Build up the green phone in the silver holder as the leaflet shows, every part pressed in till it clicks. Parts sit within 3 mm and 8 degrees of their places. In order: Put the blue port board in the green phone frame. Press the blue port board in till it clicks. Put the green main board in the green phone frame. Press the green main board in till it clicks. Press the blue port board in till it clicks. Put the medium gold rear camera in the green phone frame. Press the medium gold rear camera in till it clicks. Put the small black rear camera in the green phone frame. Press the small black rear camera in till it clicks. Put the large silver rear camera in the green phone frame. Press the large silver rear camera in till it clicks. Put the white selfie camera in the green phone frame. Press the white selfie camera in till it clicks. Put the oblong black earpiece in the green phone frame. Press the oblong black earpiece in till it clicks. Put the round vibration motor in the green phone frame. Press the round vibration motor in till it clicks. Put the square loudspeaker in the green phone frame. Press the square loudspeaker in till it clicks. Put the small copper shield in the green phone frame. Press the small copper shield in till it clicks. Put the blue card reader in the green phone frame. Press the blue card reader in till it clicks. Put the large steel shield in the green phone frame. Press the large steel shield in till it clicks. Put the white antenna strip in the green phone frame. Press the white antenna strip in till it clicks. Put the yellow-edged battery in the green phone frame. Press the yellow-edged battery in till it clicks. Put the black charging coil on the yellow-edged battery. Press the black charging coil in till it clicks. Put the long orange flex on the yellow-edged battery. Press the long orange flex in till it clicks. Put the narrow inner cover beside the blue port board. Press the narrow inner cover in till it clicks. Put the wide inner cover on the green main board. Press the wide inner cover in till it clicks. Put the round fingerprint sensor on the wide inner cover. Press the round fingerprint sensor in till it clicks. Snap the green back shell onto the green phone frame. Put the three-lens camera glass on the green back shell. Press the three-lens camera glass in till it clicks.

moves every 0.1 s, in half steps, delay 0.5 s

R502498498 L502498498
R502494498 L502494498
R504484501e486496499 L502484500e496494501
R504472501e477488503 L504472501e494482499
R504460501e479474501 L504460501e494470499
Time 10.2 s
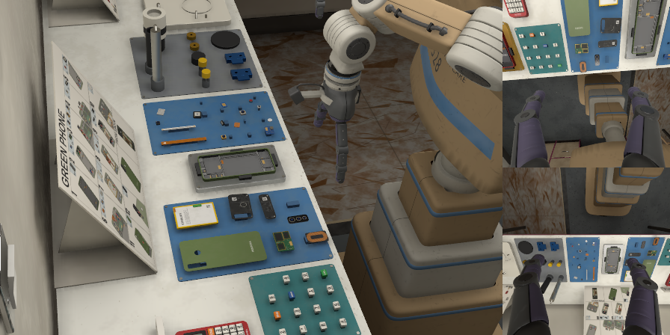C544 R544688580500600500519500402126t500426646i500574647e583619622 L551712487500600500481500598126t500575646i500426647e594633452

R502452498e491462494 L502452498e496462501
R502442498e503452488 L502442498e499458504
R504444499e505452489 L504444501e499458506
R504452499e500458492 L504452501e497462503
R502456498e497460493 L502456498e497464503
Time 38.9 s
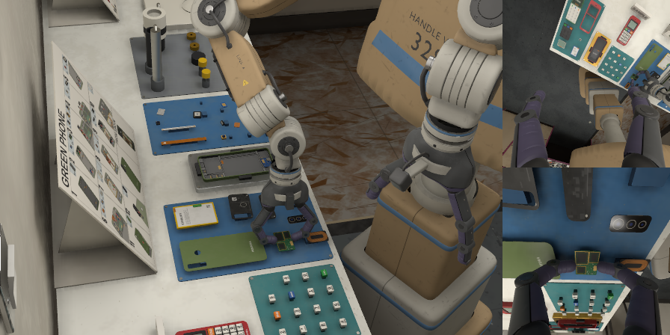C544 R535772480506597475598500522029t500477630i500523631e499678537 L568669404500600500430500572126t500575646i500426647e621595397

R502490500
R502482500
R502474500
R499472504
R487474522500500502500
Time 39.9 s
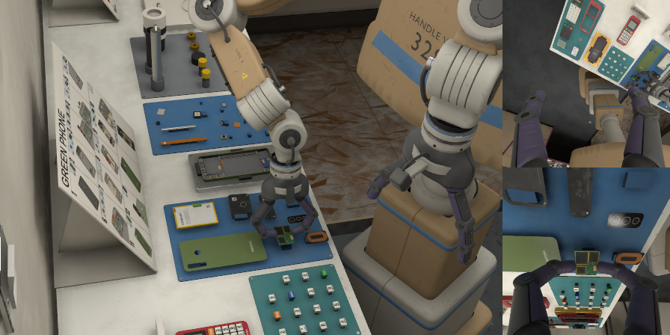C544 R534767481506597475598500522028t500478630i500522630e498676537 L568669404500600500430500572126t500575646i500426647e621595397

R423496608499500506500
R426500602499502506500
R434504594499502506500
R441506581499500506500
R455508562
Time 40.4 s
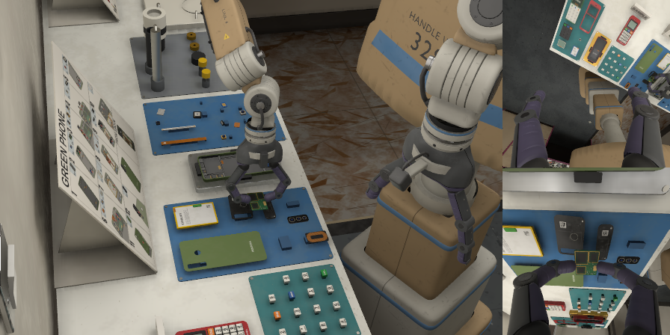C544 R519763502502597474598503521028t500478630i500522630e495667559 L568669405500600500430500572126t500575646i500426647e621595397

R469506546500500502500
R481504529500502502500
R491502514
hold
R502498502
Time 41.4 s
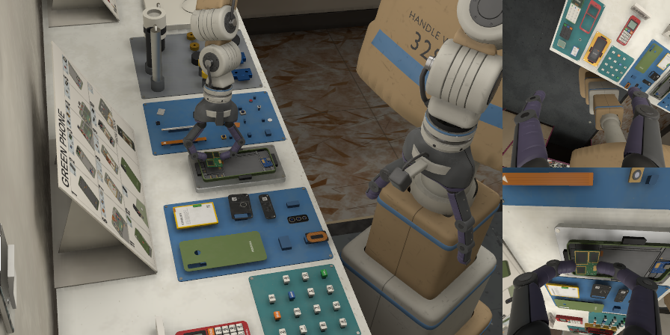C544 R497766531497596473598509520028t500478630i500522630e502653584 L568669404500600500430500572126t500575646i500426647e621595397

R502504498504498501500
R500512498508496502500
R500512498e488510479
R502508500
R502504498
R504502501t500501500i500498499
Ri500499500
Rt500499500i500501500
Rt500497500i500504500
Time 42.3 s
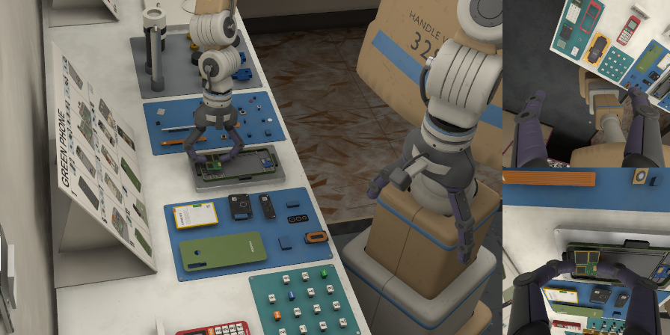C544 R497768531497597476597509522028t500478630i500522630e501655582 L568669404500600500430500572126t500575646i500426647e621595397

Rt500496500
hold
hold
hold
Rt500499500
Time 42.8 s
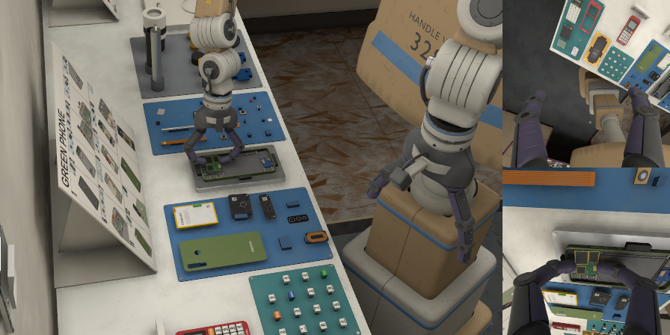C544 R497769531497597476597509522028t500478630i500522630e501655581 L568669404500600500430500572126t500575646i500426647e621595397

R502494498
R502488498
R502482500
R502480500500502500500t500505500i500495500
R502486498504512501500
R504492499508524500500t500505500
R507496497511536496500i500495500
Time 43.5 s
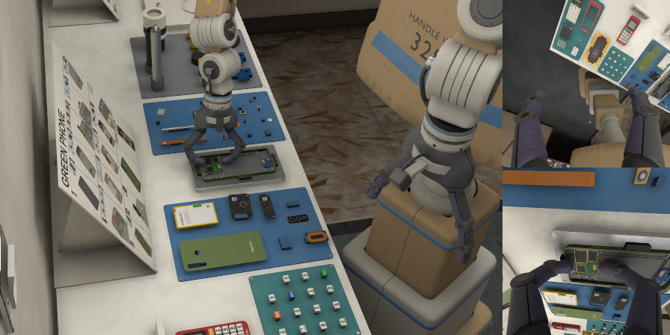C544 R497769531497597476597509522035t500474630i500526630e501655581 L568669404500600500430500572126t500575646i500426647e621595397

R507498497515546495500t500502500i500495500
R507498495516554493500t500502500
R505498495516558491500t500503500i500495500
R505498497514554491500t500503500i500495500
R504498499512544490500t500504500
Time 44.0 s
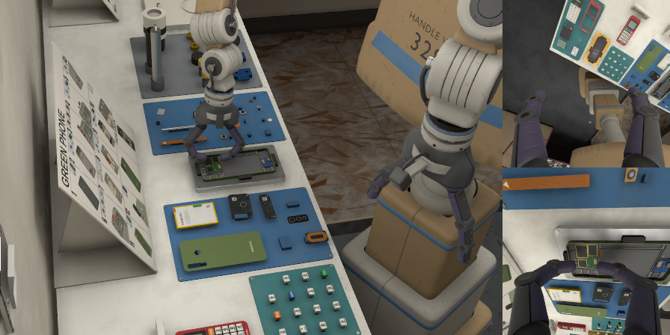C544 R497766531495598479599508514027t500478630i500522630e501654582 L568669404500600500430500572126t500575646i500426647e621595397

R504498499510536492500t500504500i500495500
R502498498508526494500t500504500i500495500
R502496498505516497500t500504500i500495500
R502496498502508498500t500504500i500495500
Rt500504500i500495500
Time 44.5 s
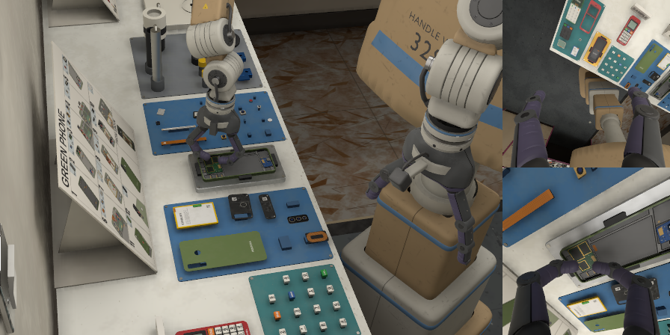C544 R498767531495600494595503469017t500482630i500515630e498658574 L568669404500600500430500572126t500575646i500426647e621595397

Rt500504500i500496500
Rt500504500
Rt500504500
Rt500500499
Rt500501498i500496498
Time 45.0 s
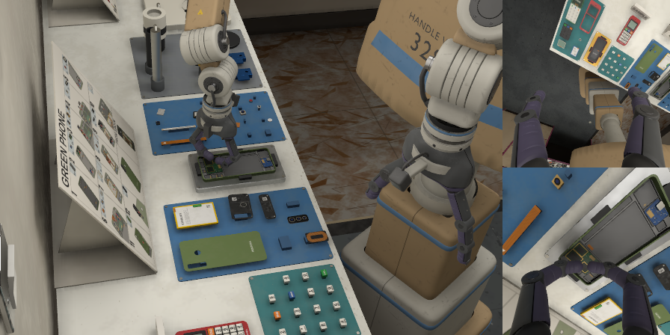C544 R498767531500600501586500450004t500488630i500508630e496659571 L568669404500600500430500572126t500575646i500426647e621595397

hold
Rt500502499i500496498
R502500500
R500508502498498500500t500498500i500502499
R497514503498496500500t500491501i500511500
R499510506t500487501i500517500
R502502502t500488501i500516501
Rt500493500
Rt500497499
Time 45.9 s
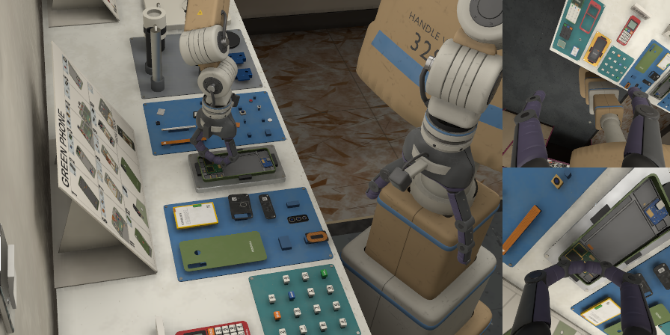C544 R498767530500600501586500450000t500491630i500504631e496659570 L568669404500600500430500572126t500575646i500426647e621595397

hold
hold
hold
R502498500
R502500500
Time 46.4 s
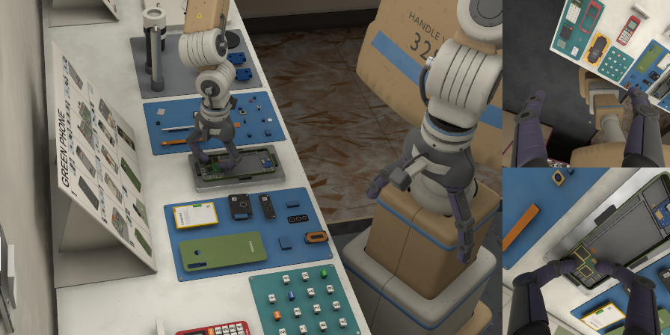C544 R498769531500600500587500451027t500478631i500521631e496660570 L568669404500600500430500572126t500575646i500426647e621595397

R502504500
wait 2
R504500499
R504500499500502500500
R504500499500504500500i500499500
R502500498500504500500t500501501
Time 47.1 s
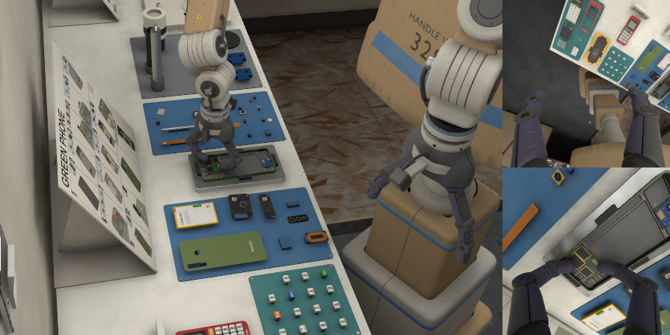C544 R497770531500600500587500451030t500477629i500523630e496660570 L568669404500600500430500572126t500575646i500426647e621595397

hold
hold
R504496501
R504490499i500500501
R504488499t500500501
R502486500t500505500i500495500
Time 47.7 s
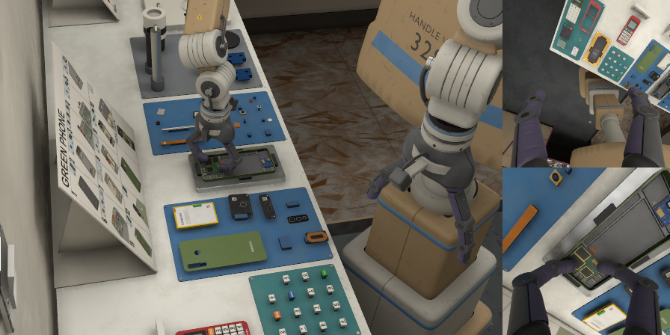C544 R497770531500600500586500449029t500477629i500522630e496661570 L568669404500600500430500572126t500575646i500426647e621595397

R504486499
R507486497i500495500
R507490497t500503500i500495500
Ri500495500
Rt500503500i500495500
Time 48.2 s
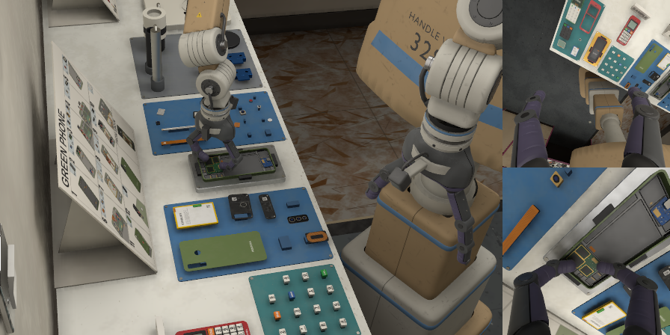C544 R498769531500600500586500449028t500478631i500522631e496660570 L567669404500600500430500572126t500575646i500426647e621595397

Rt500503500i500495500
Rt500504500i500495500
R504496501t500504500i500495500
Rt500504500i500495500
Rt500504500i500495500
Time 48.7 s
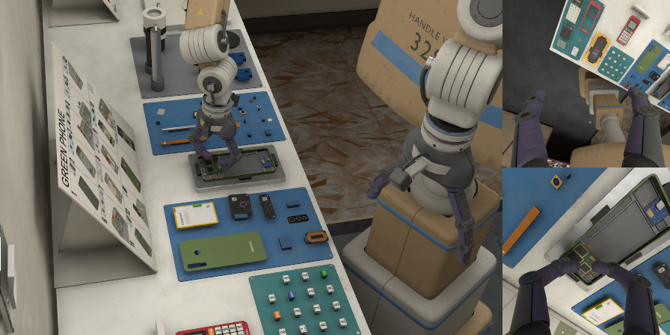C544 R498767531500600500586500449014t500484630i500514631e496659571 L568669404500600500430500572126t500575646i500426647e621595397

Rt500504500i500496500
Rt500504500
R502498498t500500499i500499499
R500506498t500502498i500495497
R500516500
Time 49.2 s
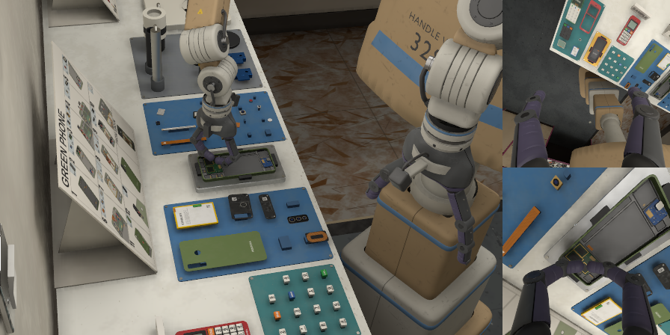C544 R498767531500600500586500449002t500489631i500507631e496659571 L568669404500600500430500572126t500575646i500426647e621595397

R502516502
R502510500
R502510500
R504514501t500506497i500490495
R504518501t500515491i500478484
R504522501t500522484i500469471
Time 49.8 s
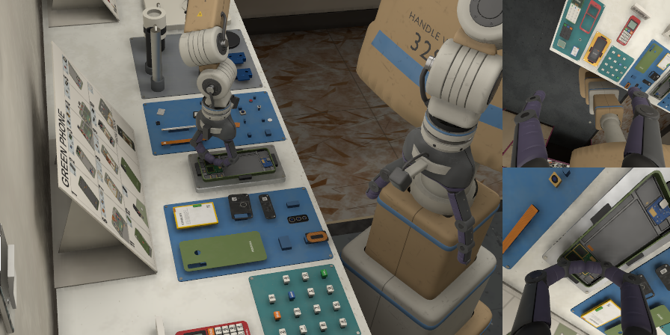C544 R498769531500600500586500449000t500491630i500505630e496660570 L568669404500600500430500572126t500575646i500426647e621595397

R504524501t500523483i500467469
R506524501i500468471
R506524501i500468472
Rt500522485
hold
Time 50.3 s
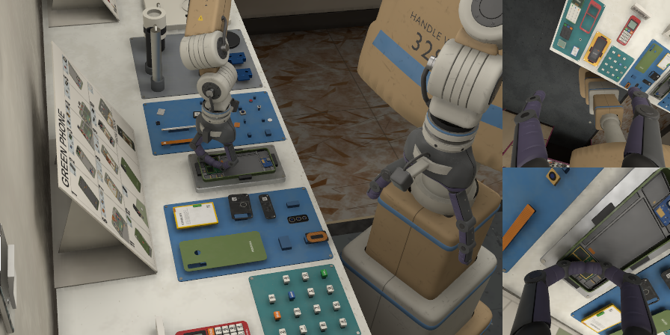C544 R498771531500600500586500449000t500492628i500504628e497661570 L568669404500600500430500572126t500575646i500426647e621595397

hold
R506514501t500520487i500471476
R506502501t500510495i500484490
R506488501t500497502i500503501
R508476502500502500500t500492503i500510503
R526470504500512502500t500490502i500513502e499484506
R548472507500524500500
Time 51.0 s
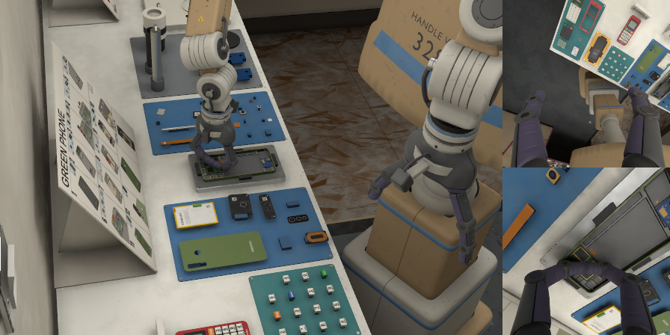C544 R498771531500600500586500449000t500493626i500504627e497662570 L568669404500600500430500572126t500575646i500426647e621595397

R574478510500536500500
R587484515500544500500
R588492518500544500500
R583498514500542500500
R565502511500534498500
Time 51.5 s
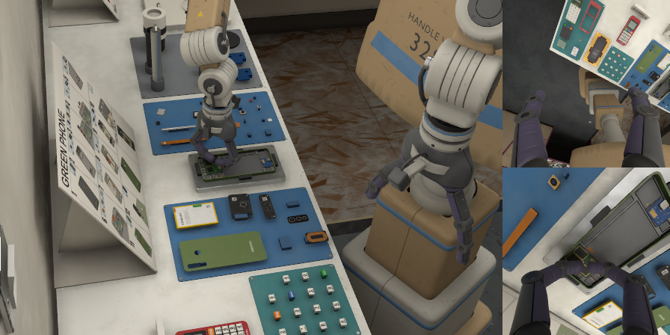C544 R500768531500600500584500446008t500487630i500511630e497659571 L567669404500600500430500572126t500575646i500426647e621595397

R547504509500524498500
R530504505500514500500
R518502502500508500500
R510500502
hold
